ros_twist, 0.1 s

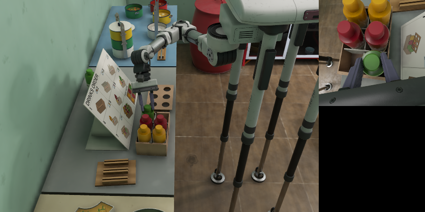R 568 82 128, -8 57 -82, 99 14 0, 35. Base. Camera 563 1164 1065, -3 -76 -65, -100 7 -3

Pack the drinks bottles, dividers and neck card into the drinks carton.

twist: {linear: {x: 0.000, y: 0.000, z: 0.000}, angular: {x: 0.00, y: 0.00, z: 0.00}}
gripper: {position: 0.050}
cmd_vel: {linear: {x: 0.000, y: 0.000}, angular: {z: 0.00}}
